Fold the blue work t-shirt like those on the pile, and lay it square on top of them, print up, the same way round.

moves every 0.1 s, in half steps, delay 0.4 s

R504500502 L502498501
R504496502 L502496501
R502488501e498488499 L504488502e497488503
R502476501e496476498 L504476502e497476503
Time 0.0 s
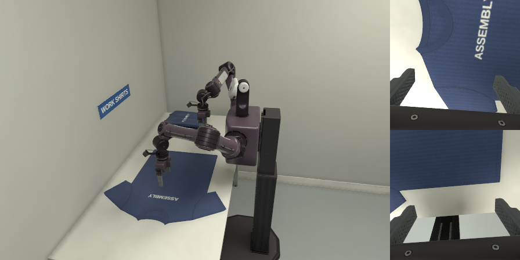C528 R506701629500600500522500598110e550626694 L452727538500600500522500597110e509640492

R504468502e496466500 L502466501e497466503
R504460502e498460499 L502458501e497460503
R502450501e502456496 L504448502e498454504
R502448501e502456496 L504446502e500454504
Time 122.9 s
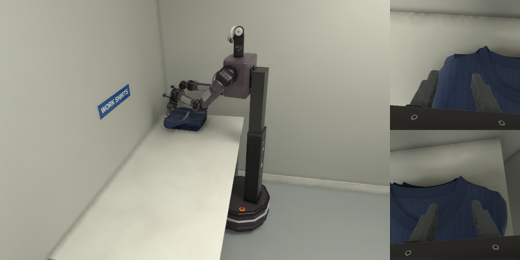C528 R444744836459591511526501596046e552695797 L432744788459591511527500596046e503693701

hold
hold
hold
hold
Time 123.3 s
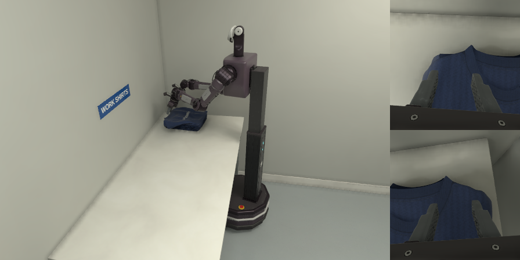C528 R445744840459591512528500596046e554695803 L432744791460591512528500596046e503693707

hold
hold
hold
R498504499 L496504498
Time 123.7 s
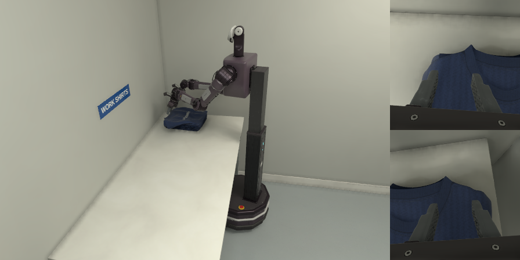C528 R446744841459591512528500596046e553695803 L433744792460591512528500596046e503693708

R493510501 L493510501
R490514502 L488514503
R488516501 L486516502
R486520502 L486520502
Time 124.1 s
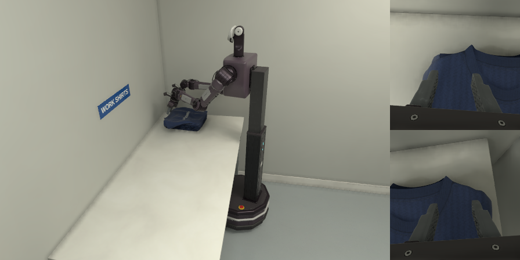C528 R446744840459591512528500596046e553695803 L433744792460591512528500596046e503693708

R488522501 L487522501
R491524500 L487524501
R491526500 L489526500
R493526501 L493526501
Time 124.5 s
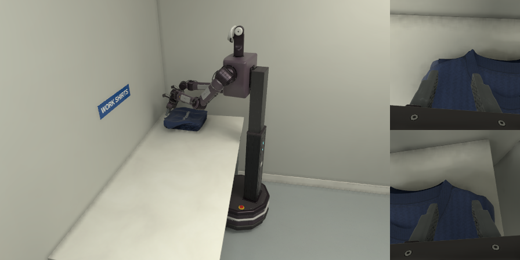C528 R443748841459591512528500596046e551693804 L429748793460591512528500596046e502691710

R498526499 L496528500
R499526497 L499526497
R501526498 L502524496
R501522498 L502524496
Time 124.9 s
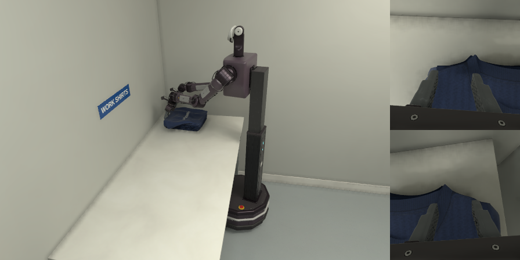C528 R440754842459591512528500596046e547689805 L426754793460591512528500596046e500688713

R503522497 L501522498
R503518497 L502520496
R506518496 L504520495
R505520498 L502520496
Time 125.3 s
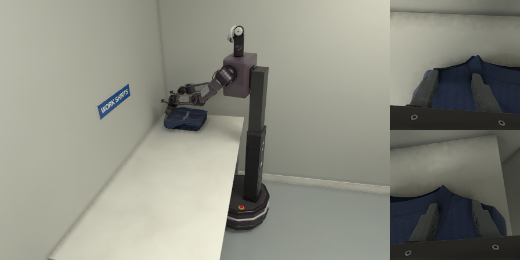C528 R439761842459591512528500596046e544686806 L425761794460591512528500596046e500686716

hold
hold
R506512496
R506504496 L502516495
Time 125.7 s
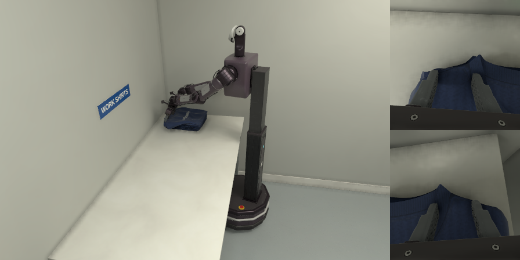C528 R439762842458590512528500596046e541683807 L425762794458590512528500596046e500684720

R503496497 L504512495
R503486497 L502510495
R503480497 L502506495
R503480497
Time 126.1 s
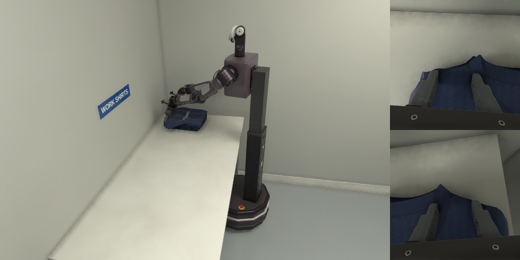C528 R439762842458590512528500596046e541683807 L425762794459590511528501596046e500683720

R503486497 L504506495
hold
L502506495
R503498499
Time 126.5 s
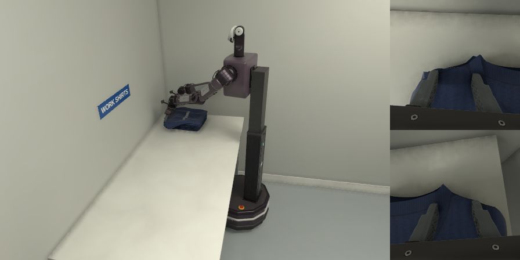C528 R439760842459591512528500596046e543686806 L425762794459591511528501596046e500684719

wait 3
L504506495502500501497
L504506495502500501496
L502506495501500498508
hold
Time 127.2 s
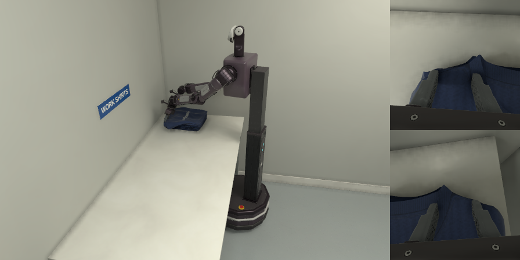C528 R439758842459591512528500596046e544686806 L425762794459591511528501596046e500684719

L504506495501500498497
hold
hold
hold
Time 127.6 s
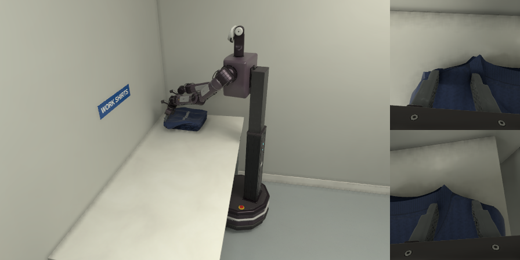C528 R439758842459591512528500596046e544686806 L425762794459591512528500596042e500685718

L504506495500500500497
hold
L505506498501500498497
hold
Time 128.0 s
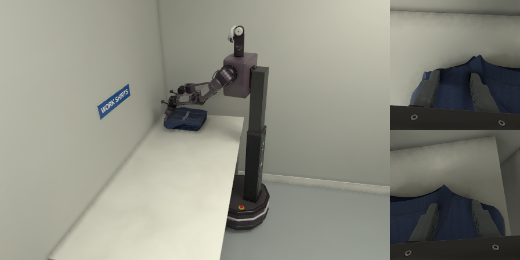C528 R439758842459591512528500596046e544686806 L425762794459591512528500596042e500685718

L505506498503500499497
hold
L506506496500500500497
hold
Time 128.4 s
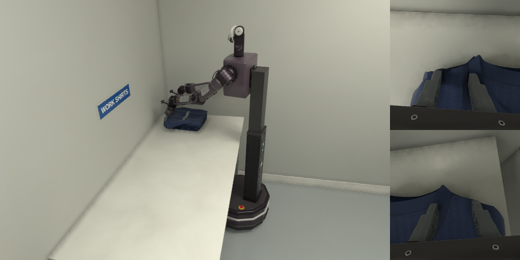C528 R439758842459591512528500596046e544686806 L425762794459591511528501596037e500685719

L505506498501500498497
hold
L505506498501502498497
hold
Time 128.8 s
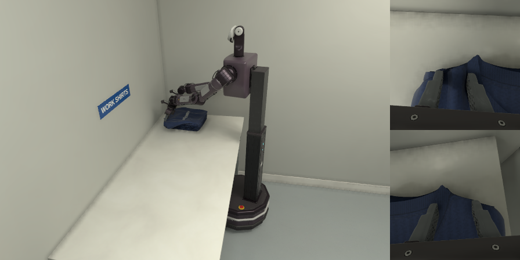C528 R439758842459591512528500596046e544686806 L425762794459590511528501596033e500685718

L506506496501500498497
hold
L506506496501500498497
hold
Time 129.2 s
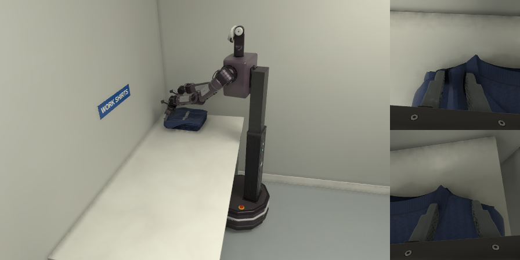C528 R439758842459591512528500596046e544686806 L425762794459590511528501596028e500685719

L506506496500500500497
hold
L506506496501500498497
hold
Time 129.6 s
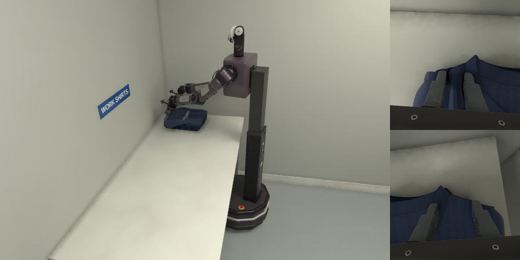C528 R439758842459591512528500596046e544686806 L425762794459591511528500596024e500685718

L506506496501500498497
hold
L504506495500500500497
hold
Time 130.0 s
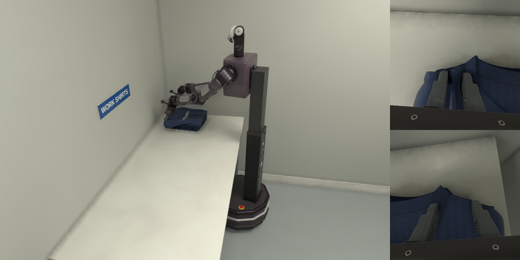C528 R439758842459591512528500596046e544687806 L425762794459590511528500596019e500685718

L504506495501500498497
hold
L505506494500500500497
hold
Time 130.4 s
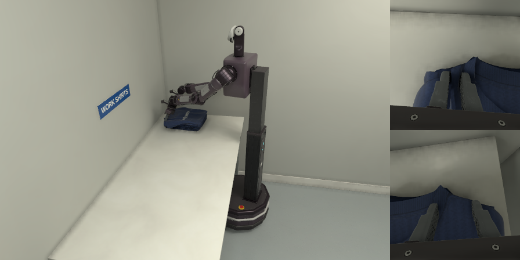C528 R439758842459591512528500596046e544687806 L425762794459590512528500596015e500685718

L504506495501500498497
hold
hold
hold
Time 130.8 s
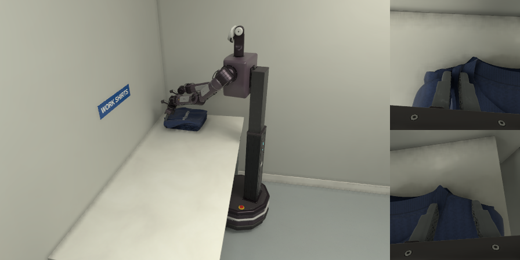C528 R439759842459591512528500596046e544686806 L425762794459590512528500596011e500685718

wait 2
R503504499
R503508499
R504512500
R504512500
R504512500
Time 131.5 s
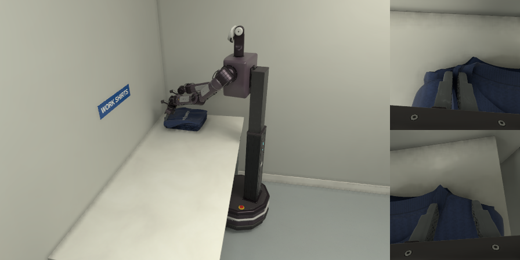C528 R439758842459591512528500596046e544686806 L425762794459590512528500596007e500685718

R505510498
hold
hold
R507506499500502500497 L504508495498500499500
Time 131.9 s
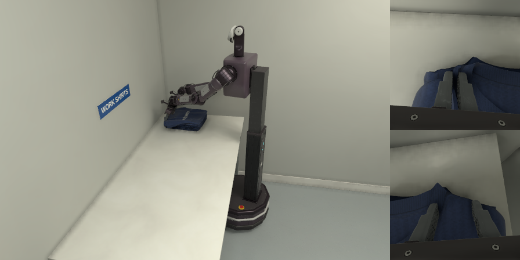C528 R439761842459591512528500596046e543685806 L425762794459590512528500596007e500685718

hold
R505506498501500498500
R505506498501500498508
hold
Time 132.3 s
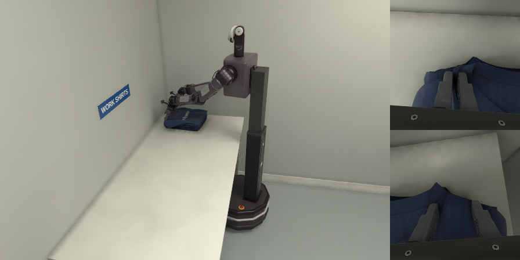C528 R439762842459590512528500596046e543685806 L425762794459590512528500596007e500685718

R507506499498500499497
hold
hold
R505506498501500498508
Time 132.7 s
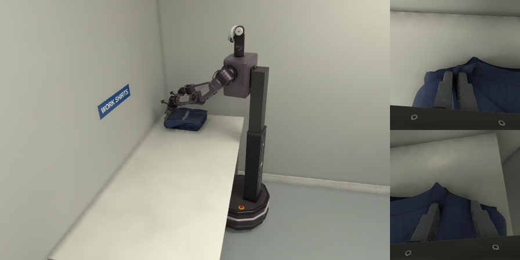C528 R439762842459590512528500596043e543685806 L425762794459590512528500596007e500684719

R505506498501500498497
hold
hold
R507504499498500499497
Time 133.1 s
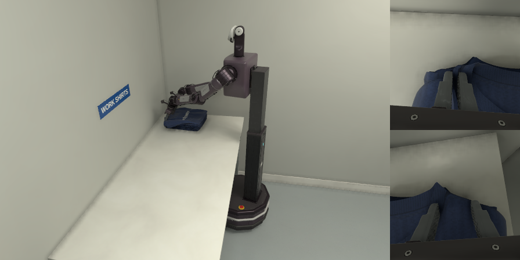C528 R439762842459590512528500596041e543685806 L425762794459590512528500596007e500684719

hold
R505506498501500498497
L505506494
R506504496501500498497
